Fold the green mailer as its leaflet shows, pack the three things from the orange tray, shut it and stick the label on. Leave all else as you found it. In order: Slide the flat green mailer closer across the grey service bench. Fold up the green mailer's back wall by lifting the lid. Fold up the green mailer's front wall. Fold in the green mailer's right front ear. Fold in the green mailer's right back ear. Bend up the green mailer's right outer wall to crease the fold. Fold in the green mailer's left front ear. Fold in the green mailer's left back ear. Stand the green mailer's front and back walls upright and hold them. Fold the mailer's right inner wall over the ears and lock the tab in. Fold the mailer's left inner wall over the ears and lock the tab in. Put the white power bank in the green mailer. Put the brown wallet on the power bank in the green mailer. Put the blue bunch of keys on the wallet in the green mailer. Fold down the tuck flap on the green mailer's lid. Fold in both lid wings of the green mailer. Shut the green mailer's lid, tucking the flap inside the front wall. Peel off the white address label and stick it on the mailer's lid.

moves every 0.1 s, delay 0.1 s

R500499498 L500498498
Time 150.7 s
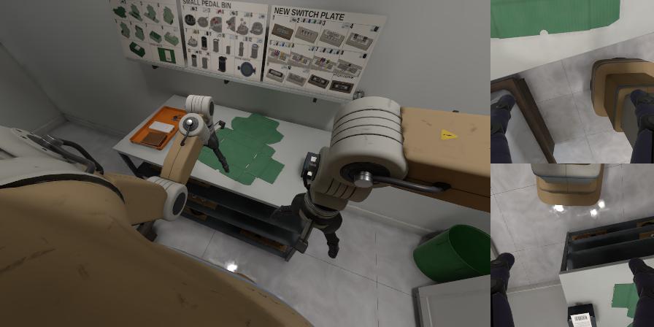C551 R533615285500600500418500558126t500426646i500574647e575529257 L467642364500600500582500443126t500575646i500426647e451605301 E536551

B501503501
B503510504
B506520507
B508530511
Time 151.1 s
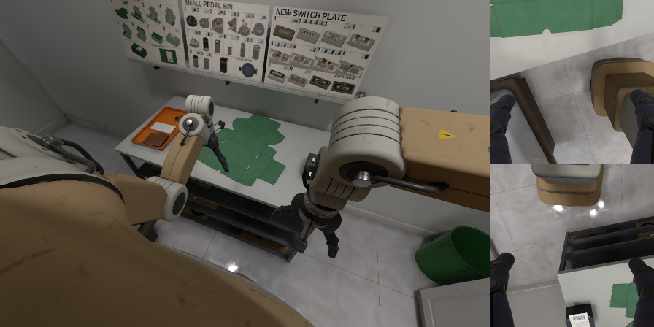C551 R533615286500600500418500558126t500426646i500574647e575529258 L467642364500600500582500443126t500575646i500426647e450605302 E536551

B511540515
B513548518
B515555520
B516560522
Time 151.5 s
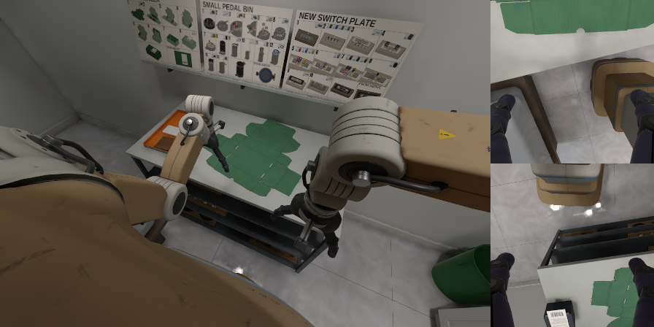C551 R533615286500600500418500558126t500426646i500574647e577529255 L467642364500600500582500443126t500575646i500426647e452605300 E536551

B517565524
B518568525
B518568525
B518567525
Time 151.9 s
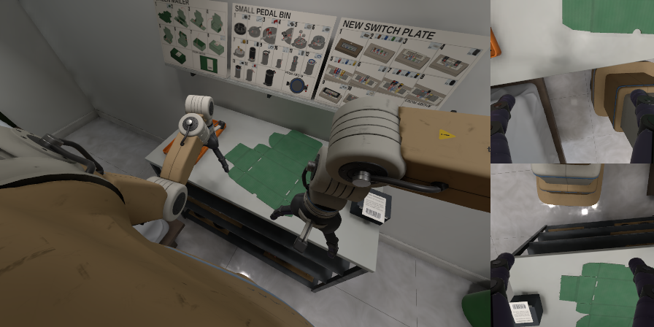C551 R533615285500600500418500558126t500426646i500574647e578529254 L467642364500600500582499443126t500575646i500426647e453605299 E536551

L501498498 B517564524
B516560522
B514553519
B512546517
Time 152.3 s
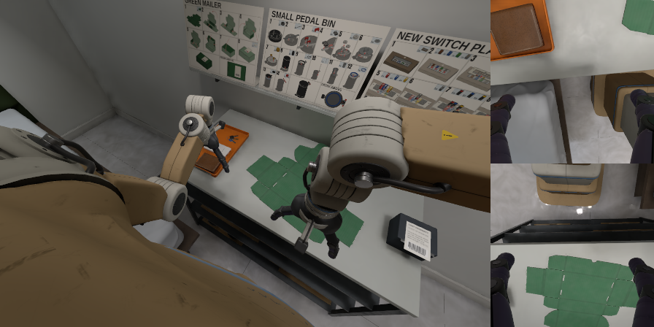C551 R534615285500600500418500558126t500426646i500574647e578529254 L468643363501600500582499443126t500575646i500426647e453605298 E536551

B510538514
B508529511
B505519507
hold
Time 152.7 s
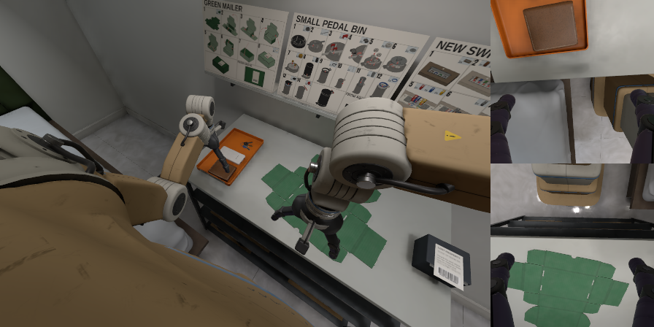C551 R534615285500600500418500558126t500426646i500574647e577529255 L468643363501600500582499443126t500575646i500426647e452605299 E536551

hold
hold
hold
hold
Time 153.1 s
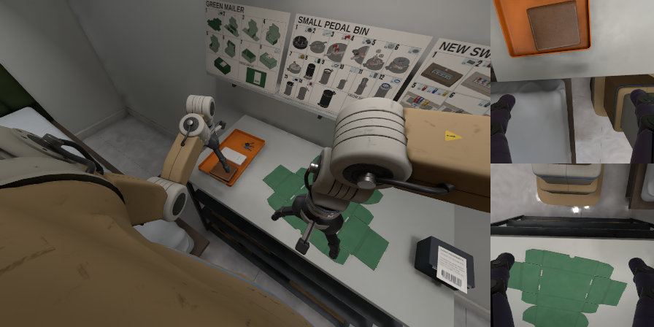C551 R534615285500600500418500558126t500426646i500574647e576529258 L468642363500600500582500443126t500575646i500426647e450605301 E536551

R499499500 L499499500 E498500
E481502
E451505
E417508
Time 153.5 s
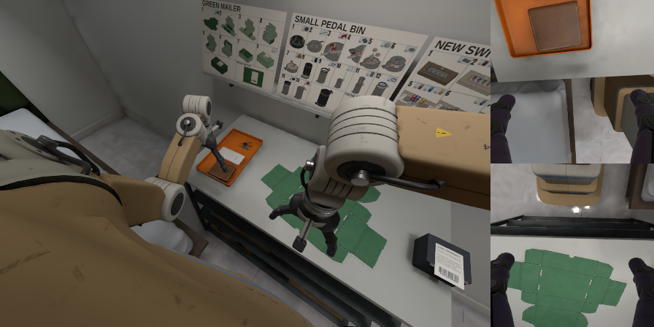C551 R532615286500600500416500555126t500426646i500574647e574529260 L463642362500600500584499446126t500575646i500426647e448605299 E534551

E393510
E387511
E403510
E435507
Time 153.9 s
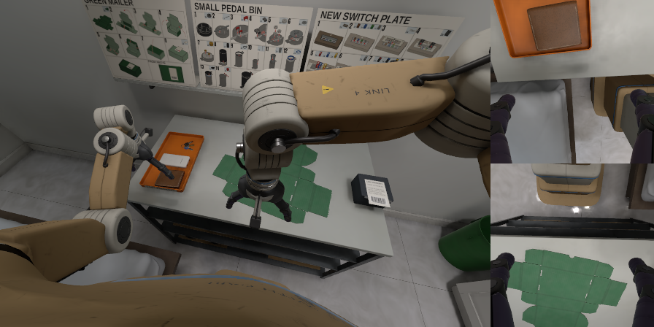C554 R504614294500600500401500516126t500426646i500574647e554528288 L411641335501600500599499485126t500575646i500426647e423604272 E510553

hold
hold
hold
hold
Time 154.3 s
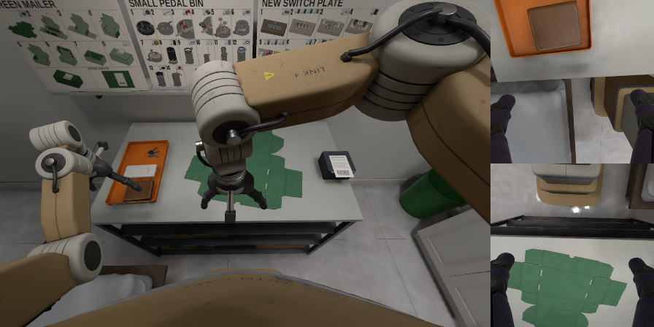C555 R493614294500600500400500499126t500426646i500574647e544528296 L394641319500600500600500501126t500575646i500426647e417604259 E500554

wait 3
Lt500485506i500508504
Lt500453511i500526509
Lt500422503i500549510
Lt500407481i500556505
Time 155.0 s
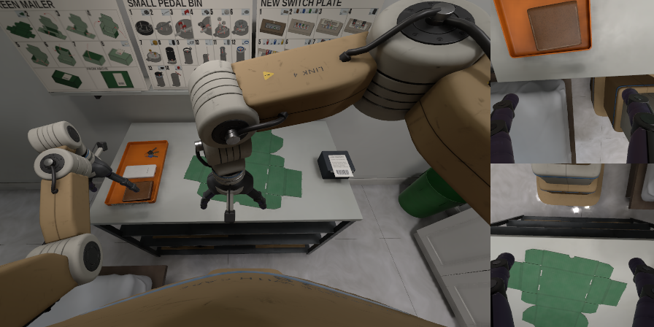C555 R493614294500600500400500499126t500426646i500574647e543528296 L394641319500600500600500501107t500558653i500433650e417604258 E500554

Lt500429473i500541501
hold
hold
Lt500484487i500519499
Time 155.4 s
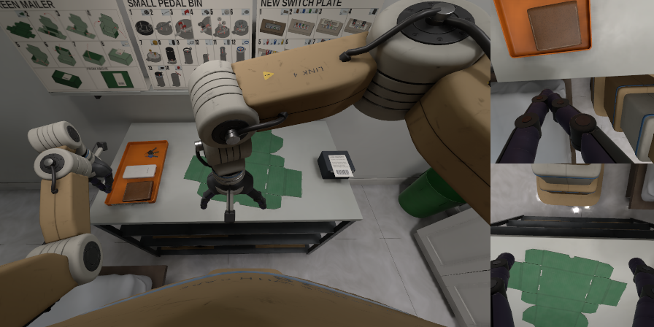C555 R493614294500600500400500499126t500426646i500574647e543528296 L394641319501600500600499501000t500478644i500469658e417604258 E500554

Lt500484486i500519499
L502498501501501501500i500518499
L503497507502504502500t500483485i500518499
L506494517504508504500t500482484
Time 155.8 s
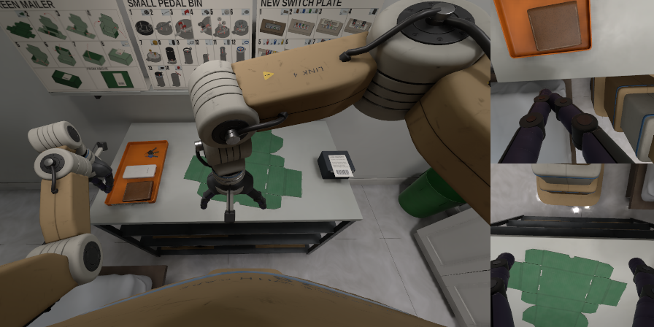C555 R493614294500600500400500499126t500426646i500574647e543528296 L394641319500600500600500501000t500480644i500468658e417604258 E500554

L510491528506513507500
L514487538508517510500t500482482i500516499
L519483546510521513500t500483483i500515499
L525479554513526515500t500483483
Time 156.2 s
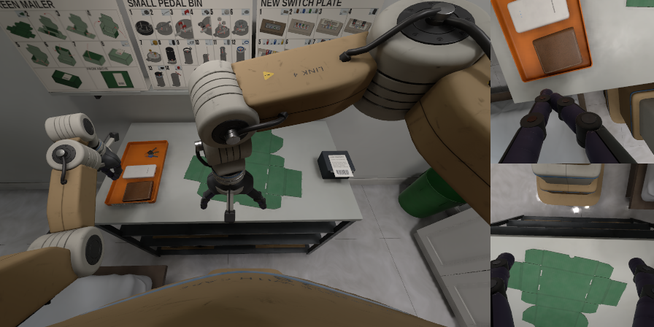C555 R493614294500600500400500499126t500426646i500574647e543528296 L396639329493600507599508487000t500480644i500469658e417601263 E500554

L533475560514531517500t500482482i500514499
L541471563516534518500t500486485i500509500
L548468562516536520500
L555468559516539522500t500485484
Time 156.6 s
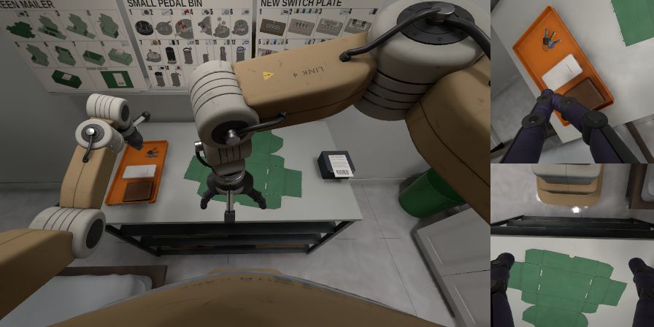C555 R493614294500600500400500499126t500426646i500574647e543528296 L409629356476591533578538450000t500482643i500470658e417595272 E500554

L561469555516542524500t500486485i500507500
L565473548516543524500t500485485
L564479538514543525500t500482482
L560487529511543527500t500485486i500506500e501475519
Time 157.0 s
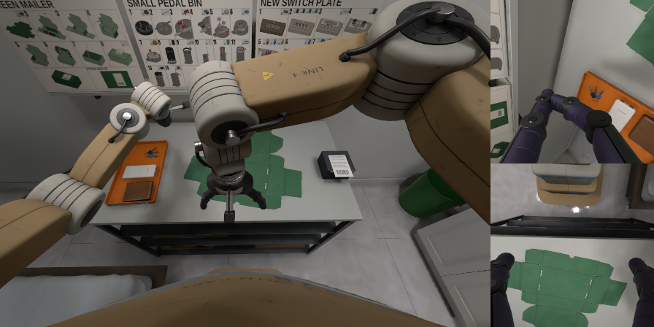C555 R493614294500600500400500499126t500426646i500574647e543528295 L429618378474575561532566432000t500482640i500470658e417585282 E500554

L552495522508542528500t500486487i500512499e500473519
L540504515505539527500t500487488e499473517
L526510508502535526500e498474514
L512514504500532526500t500487489i500510500e497473513
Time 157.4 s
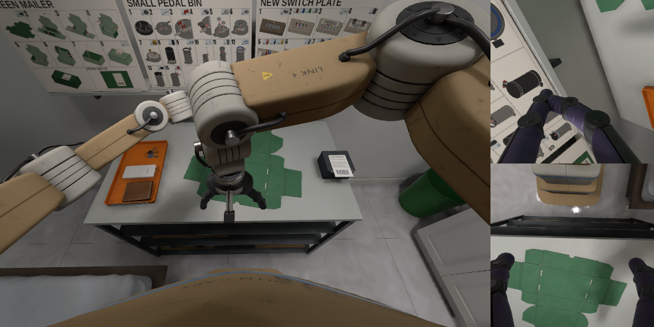C555 R493614294500600500400500499126t500426646i500574647e543528295 L454614392493558582457572445000t500479639i500469658e417575290 E500554

L498516502498528525500i500511500e497473512
L487515501496524524500i500511500e498476510
L478513501495520522500t500487487i500514500e499478508
L473510500495516519500t500488489e499480507
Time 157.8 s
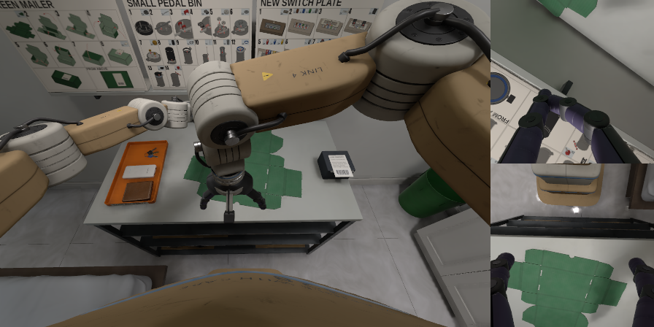C555 R493614294500600500400500499126t500426646i500574647e543528295 L455621394505559581417547470000t500479639i500467658e415564294 E500554

L472506499495512516500e499483505
L473503498495509514500t500490492i500514499e501486505
L476501498495506511500t500488491i500514498e502489502
L483499498497504507500t500485488i500514498e503493503
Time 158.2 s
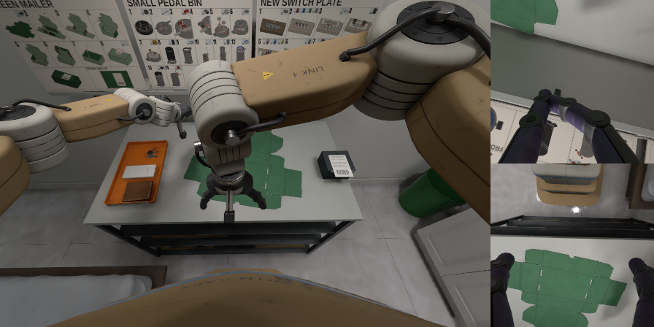C555 R493614294500600500400500499126t500426646i500574647e543528295 L445625394505565576405526484000t500479640i500467658e413557296 E500554

L490498498498502504500t500488491i500513498
L496498498t500486489i500508498
Lt500488491i500513497
Lt500489491i500514497
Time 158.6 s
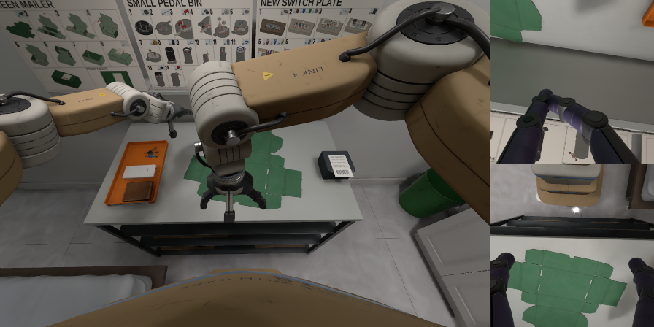C555 R493614294500600500400500499126t500426646i500574647e543528295 L438626394503569573402516488000t500477639i500468657e413554296 E500554

Lt500493493i500517497
Lt500494494i500514499
Lt500494493i500513500
Lt500491492
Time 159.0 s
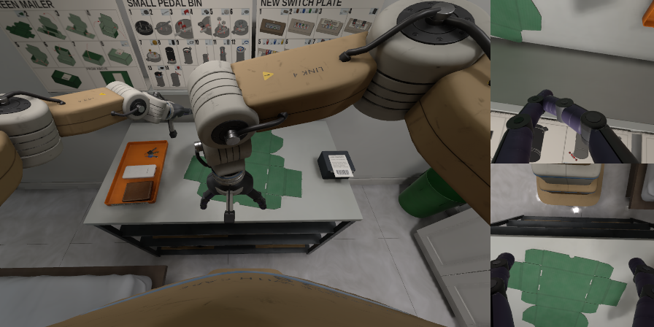C555 R493614294500600500400500499126t500426646i500574647e543528295 L438626394503569573402516488000t500476638i500469656e413554296 E500554

L502497496t500493493i500516498
L502496496t500492493i500515499
Lt500491491i500513500
Li500512500
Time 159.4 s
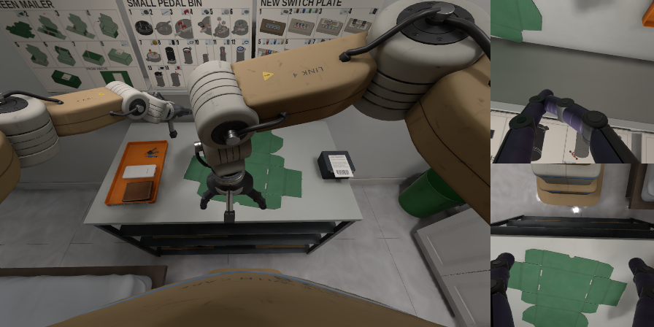C555 R493614294500600500400500499126t500426646i500574647e543528295 L438626393503569573402516488000t500476638i500469657e412554296 E500554

Lt500489489i500514499
R502499500t500503500i500498500 Lt500492493i500513499
R509500507502500500500t500507502i500490503e505494501 Lt500491493
R516501516504501501500t500503500i500497500e514487503
R521501521506501501500t500505502i500491503e517488504 Lt500492493i500513498
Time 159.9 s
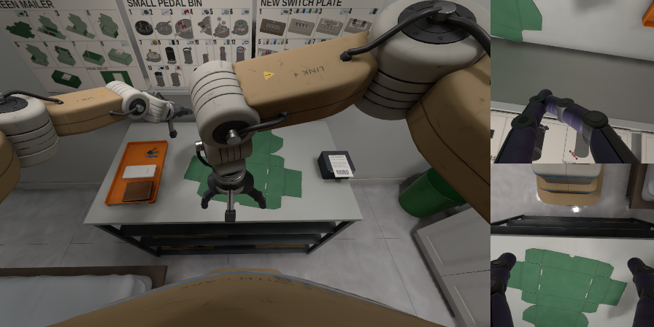C555 R494614295500600501400500499126t500429647i500571647e544527296 L438626394503569573402516488000t500476638i500468657e412554296 E500554

R522502523506501501500t500516503i500476504e518495505 L501498498t500491492
R522502523506501500500t500502499i500499498 Lt500492493i500514498
R521502523506501500500t500498497 Lt500492493
R521502523506501500500t500496497i500509496 Lt500492493
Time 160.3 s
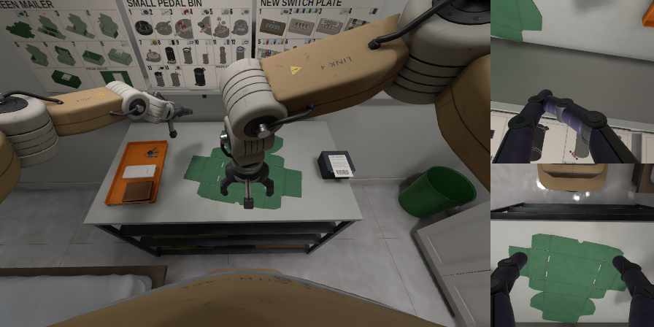C555 R502615305499600509400499500098t500440649i500554651e551524298 L438626393503569573402516488000t500476637i500468656e412554296 E500554

R521502522506501501500t500502500i500498500 Lt500493493i500516498
R522502522506501501500t500517502i500475502 Lt500492492i500513500
R522502523506501501500t500506500i500497500 L501498497500500501500i500516499
R521502523506501500500i500501498 Lt500491492i500513500
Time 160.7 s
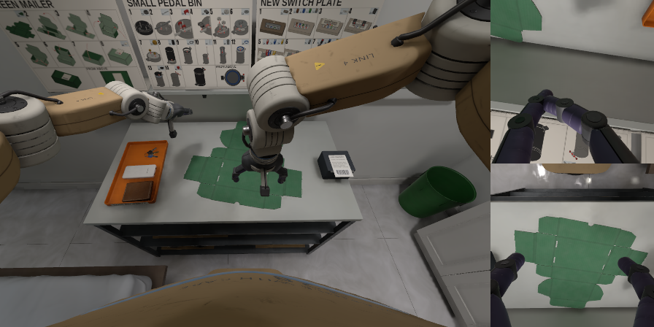C555 R511617315498599517400498502100t500440647i500557648e559524299 L438626393503569573402516488000t500476637i500468656e412554296 E500554

R521502522506501500500t500502499i500498499 Lt500493493
R521502522506501500500t500497499i500501498 Lt500492493i500514499
R521502522506501500500t500503499i500497499 Lt500491492i500514499
R521502522506501501500t500507500i500491500e515502501 Li500513498
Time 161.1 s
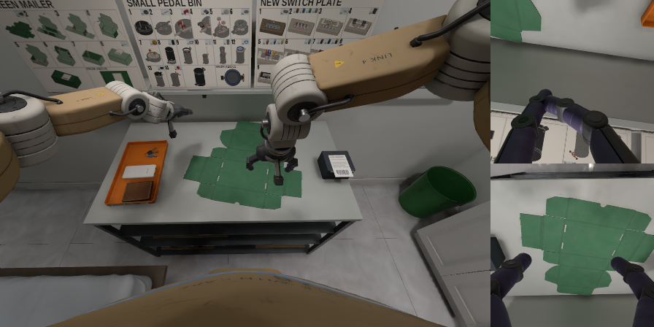C555 R518618325498597524400498503091t500445647i500553647e566525300 L438626393502569573402516488000t500476637i500468657e412554296 E500554

R522502523506501501500t500517500i500479499e516500500 Lt500492494i500513498
R521502523506501501500t500503500i500498500e516502500 Li500514498
R520502522506501500500t500507500i500488499 Li500513498
R521502523506501500500t500497500i500507500 Lt500492493
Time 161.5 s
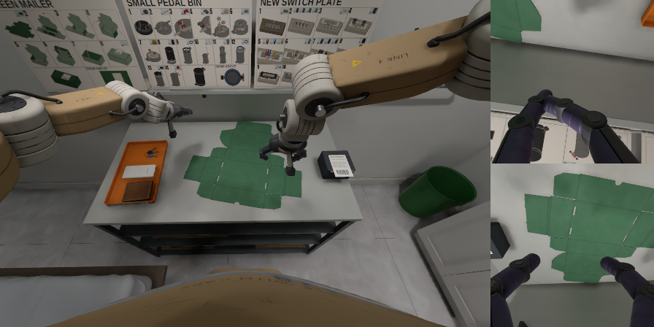C555 R527619336498595533400496504067t500456646i500539647e573525301 L438626393502569573402516488000t500475637i500468656e412554296 E500554

R521502523506501500500i500502500 Lt500494494i500513499
R521502522506501501500t500500499 Lt500494494
R521502522506501501500t500504500i500499500 Li500513500
R520502522506501500500i500498500 Lt500493493i500518498
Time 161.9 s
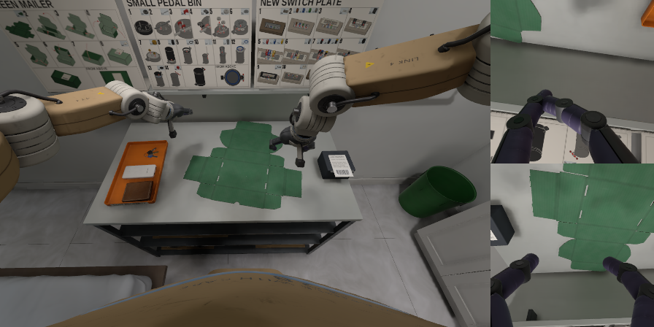C555 R534621345499592539400496505073t500454646i500543647e579527301 L438626393502569573402516488000t500475637i500468656e412554296 E500554

R520502522507501500500t500506500i500490499 Lt500493494i500514499
R520502522507501500500t500503500i500497500 Lt500491493
R521502523506501500500t500510499i500487499 Lt500491493
R521502523506501500500t500503500i500498500 Lt500493493i500516499
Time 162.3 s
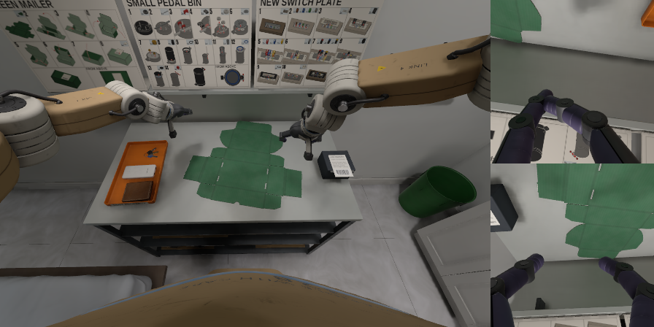C555 R544622357499588548400495506061t500460646i500537646e584530300 L438626393502569573402516488000t500476637i500469657e411554296 E500554

R520502522506501501500t500508499i500488498 Lt500492492i500516499
R521502522506501501500t500502500i500500501e511514499 Li500514499
R521502523506501500500t500508499i500488498 L500498498t500491492i500515499
R521502523507501500500t500502501i500501501 Lt500493494i500513499
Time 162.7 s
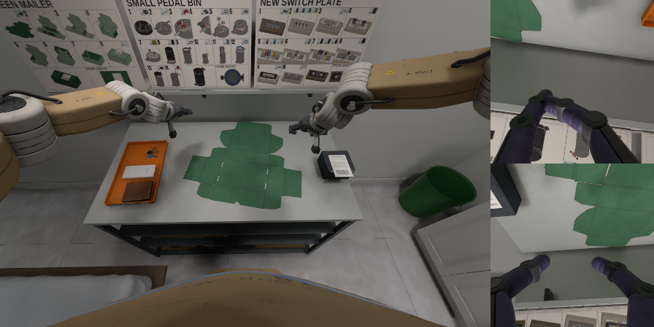C555 R551624366499584554400494507047t500467646i500530646e589534300 L438626393502569573402515488000t500476637i500468657e411554296 E500554

R518501520506500500500t500507499i500489498 L500499498t500492493i500515498
R512500513504500500500t500499500i500504501 Lt500491493i500515498
R505499504t500498500i500504501 Lt500493494
Li500513499
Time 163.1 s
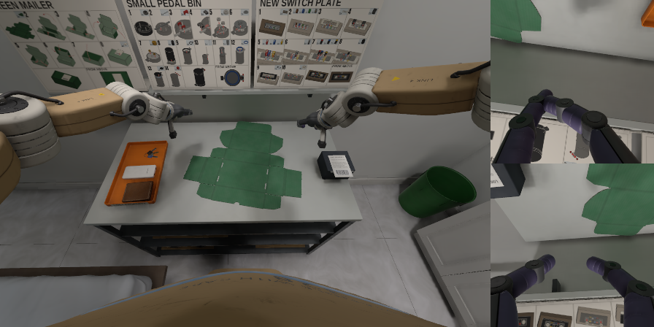C555 R559625376500580560400494508034t500473645i500523645e591538299 L438626393502569573402515488000t500476637i500468657e411554296 E500554

Lt500492492i500516498
Li500513499
Lt500490490
R500498498 Lt500493494i500517498
R499497497 L499498498t500493494i500513499
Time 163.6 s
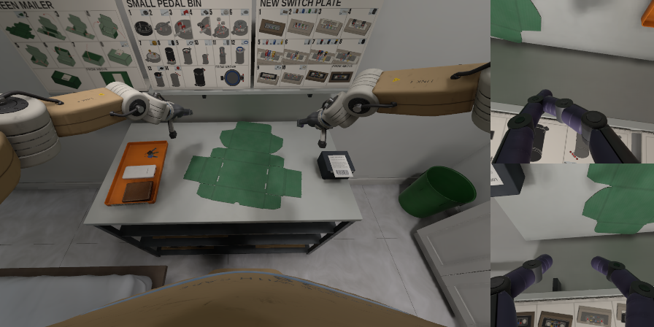C555 R559625376499579561400494508044t500469646i500529647e591538299 L438626393502569573402515488000t500475636i500468656e412554296 E500554

Lt500492493i500514499
Lt500493494i500517498
Lt500492493i500513499
Li500514498
R500499498 L500499498t500493495i500517498
R500502498e501511500 L500502498t500493494i500513499e503509500
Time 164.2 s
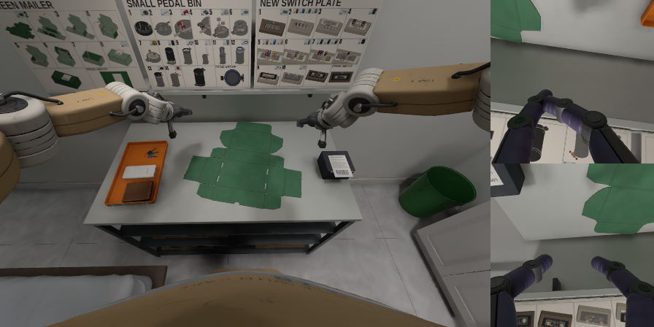C555 R559625376500579561400494508044t500469646i500529647e591538299 L437626393502569573402515488000t500475637i500468656e411554296 E500554

R500507498e504521499 L500507497t500492493e502518499
R500513498e505529498 L500513497t500494494e501524498
R501517499e504532498 L500517498t500493494i500518498e502527499
R500523498e503536499 L500522498i500514499e503531499
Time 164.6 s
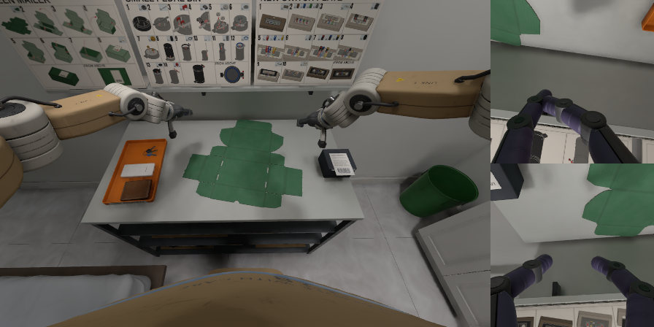C555 R559625376500579561401494508044t500469646i500529647e594541298 L438626393502569573402515488000t500475637i500467656e411556295 E500554

R500525499e502538498 L499525498t500492493e504534498
R500526499e501537498 L500526498t500494494i500517498e505532498
R500524499e500533499 L500524498t500493494i500514499e505529499
R500520498e500529499 L501519498i500517498e504526500
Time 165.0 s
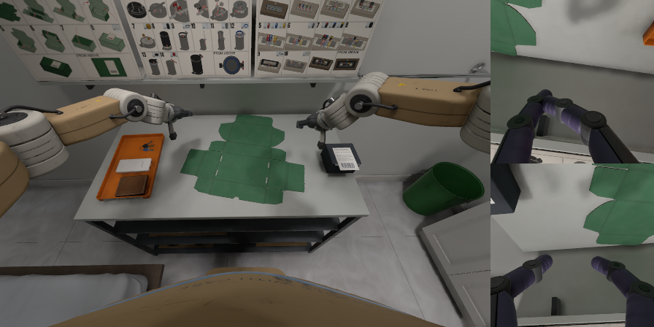C555 R559626376500580561400494508044t500469646i500529647e595546297 L437628393502569572402515488000t500475637i500468656e411560294 E500554

R500520498e500529499 L500520497t500492493i500514499e503526500
R500520498e500528500 L500520498t500494494i500513499e503526500
R500521499e500530500 L500521498t500493493i500513500e504527500
R500519499e500528500 L500519498i500517498e503525500
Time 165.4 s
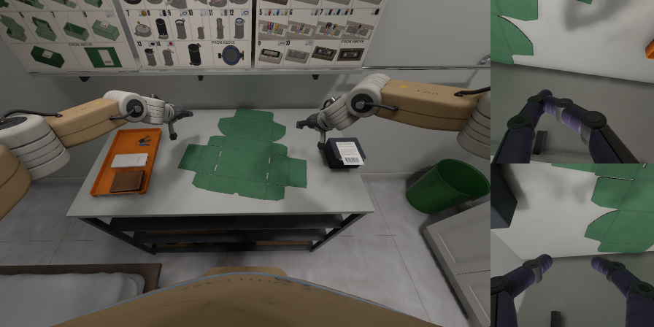C555 R559626376500579561400494508044t500469646i500529647e596549297 L437628393502569573402515488000t500475637i500468656e410562294 E500554

R500520498e499528500 L500520498t500492493i500514499e503525500
R500521498e499528500 L500521498t500490491i500516498e504526500
R500522499e499529500 L500521498t500493494i500516498e504526500
R500520499e499528500 L500519498t500493494i500513499e504525500
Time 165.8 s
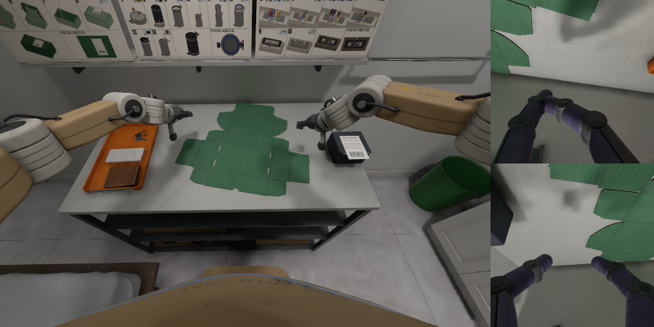C555 R559627375500580561400494508044t500469646i500529647e597550296 L437628392502569573402515488000t500475637i500468656e410562293 E500554

R500518498e499526500 L500518498t500492494i500514498e503524500
R500517498e500525500 L500518498i500517497e503523501
R500519498e499527500 L500519498t500493494i500513499e503524501
R500520499e499529500 L500520498t500493493e503526501
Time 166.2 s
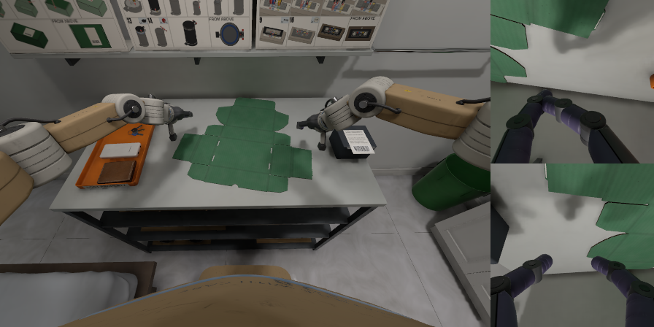C555 R559626375499579561400494508044t500469646i500529647e598552295 L437628392502569573402515488000t500474637i500468656e409563292 E500554

R500520499e499529500 L500519499e503526500
R500521499e499530499 L500521498t500493494i500515499e503527500
R500518499e500528499 L500518498i500514499e502525500
R500514499e500527500 L500514498t500492494i500515499e500524500
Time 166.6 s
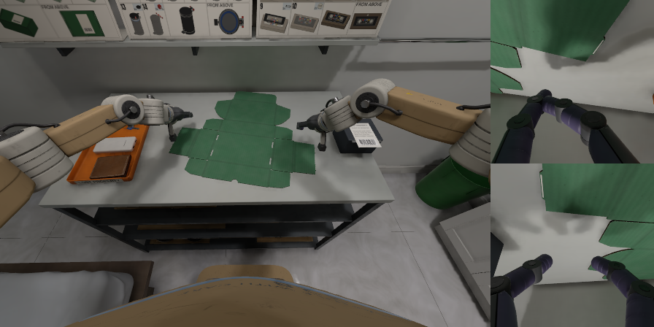C555 R559626374499579561401493508044t500469646i500529647e599555294 L437628391502569573402515488000t500475637i500467656e409565291 E500554

R500509498e500522500 L500508498t500494495i500518497e501519500
Re499514499 Li500514498e503511500
Lt500492493i500514499
Lt500494495
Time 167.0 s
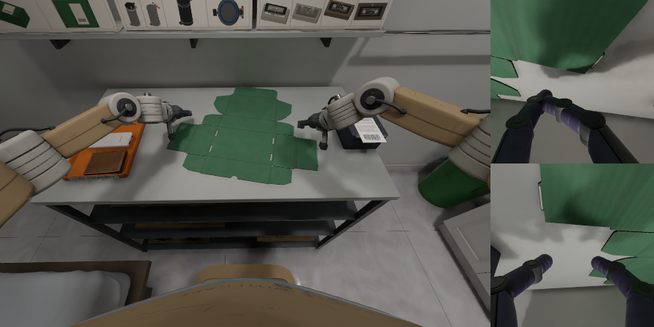C555 R559624374499579561400494508044t500469646i500529647e599558292 L437625391502569573402515488000t500474637i500468656e408567290 E500554

Lt500495495
Lt500495495i500515499
L500500499i500514499
R499505499 L499505498t500494494i500514499
R498512499501500501500 L498512498i500517498
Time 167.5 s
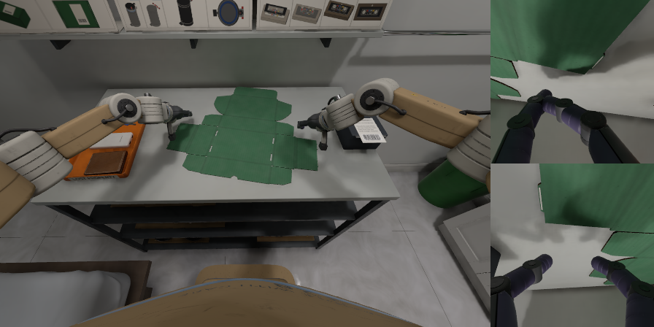C555 R559625374499579561400494508044t500469646i500529647e599559292 L437626391502569573402515488000t500475637i500468656e408568290 E500554

R497516498 L498516497i500514499
R497516496 L498514496
R497510492499500500500 L498508491500501499500t500492493
R497504487498500500500 L497507483497501499500i500515499
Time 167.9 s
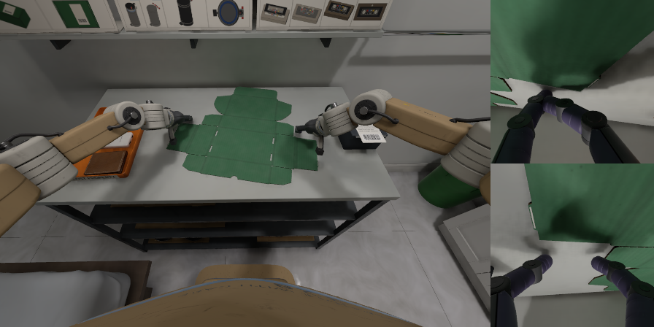C555 R558631373499579561401493508044t500469646i500529647e598562292 L437631391502568573402516488000t500475637i500468656e409570289 E500554

R498504481496500500500 L496506475494501499500t500494495i500519498
R499503476494499500500 L496505468492502499500t500494495i500524496
R499503473493498499500t500499501 L496505463490502500500i500525497
R499503472493499499500 L496505460490502500500t500492493i500526496
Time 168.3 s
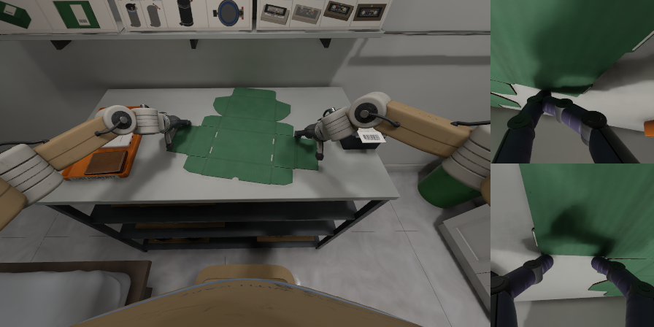C555 R557631368499581558400494507043t500471645i500530647e600563291 L436632383506571570403519488000t500475637i500467656e402572286 E500554

R500503471493499499500 L496506458489502499500t500492494i500531494
R500503471493498499500i500501500 L495506459489502499500i500530494
R500503472493498499500t500498501 L495506459489502499500t500494495i500533494
R500503473493499499500 L496506460489503500500t500493494i500534493
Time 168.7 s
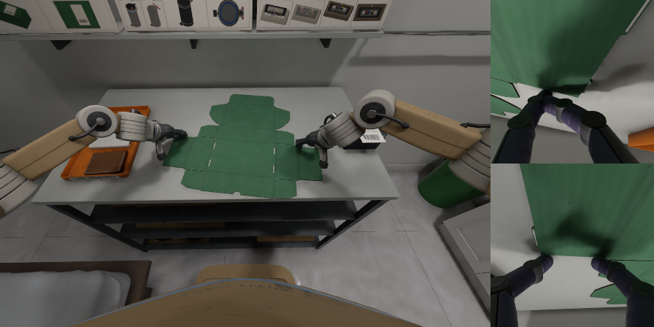C555 R557631357499586552400496505043t500470646i500529646e602563290 L435631368510578561403522488000t500475637i500468656e393572280 E500554

R500503472493499499500 L496506460489503500500t500492492i500536493
R500503472493498499500e502494502 L496506459489503500500t500494493i500539491e489496494
R500503472493498499500i500502501e502489503 L496506459489502499500i500535494e489495494
R500503473493498499500e500487504 L496506459489502500500t500493493i500536493
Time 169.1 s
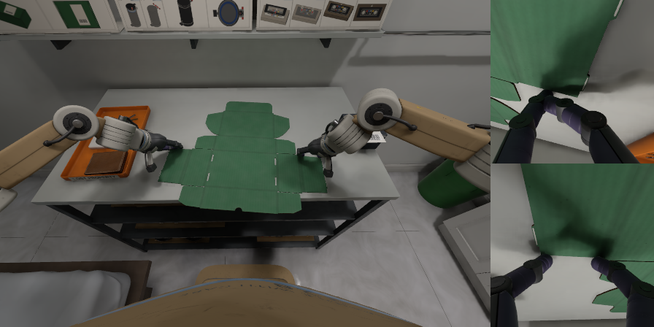C555 R556631346499589545400497503043t500469646i500529646e604562290 L434631353515584552404525487000t500476638i500470657e387571276 E500554

R501503474493499499500e500489503 L496507462489503500500t500490491i500531495
R501504476494499498500t500499500i500502502e499489504 L496507465490503500500i500532496
R501504480495499498500i500503502e499492503 L497507470492502501500i500530494
R501504484496500499500e498495502 L498506477493502501500t500487489i500530494
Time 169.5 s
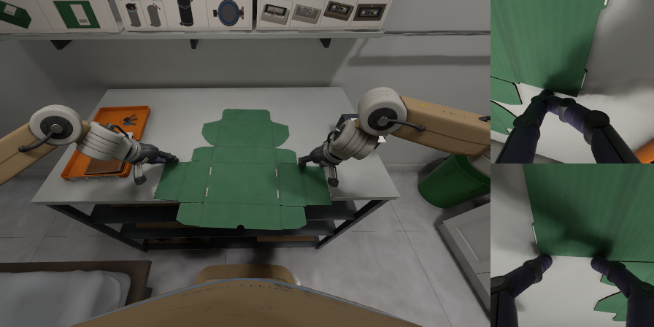C555 R556631337498592538400498501044t500469647i500529645e605556291 L433631339519589542405527487000t500478638i500469658e382570272 E500554

R502504490497500499500t500501499 L499505485t500490492i500532493
R502504494i500505503 L499506491i500533493
L499506494t500490492i500533493
Ri500505503 Li500533492
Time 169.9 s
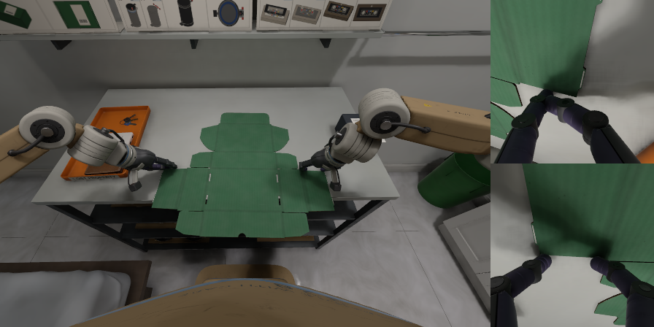C555 R556631333498593536400498500044t500468646i500528646e606554291 L433631334521590538405528486000t500477638i500469657e380569270 E500554

R501503497t500501500i500506503 Lt500492494e503498505
R501493500499501500500e497492504 L500496496e501489509
R501481504499502502500t500502500 L503484496498502502500t500492494i500534492e501480513
R499475509500503511500t500501500i500503501 L513480490498503500500t500491492i500522497e499477512
